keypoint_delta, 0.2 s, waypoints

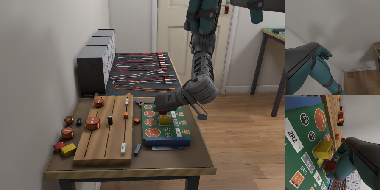R 76 464 781, -3 69 72, -100 1 -5, 15, tips 15 26 124, 15 67 125, 7 45 63, -10 43 55. L 118 55 339, 0 100 0, 90 0 43, 96, tips 15 12 123, 21 -106 124, 4 -106 125, -13 -107 122. Base. Camera 514, 0 45 89, 100 1 0

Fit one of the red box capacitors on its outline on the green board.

R500500500485500500515500501t501514497i503486497r500500500 L500500500 B500500500
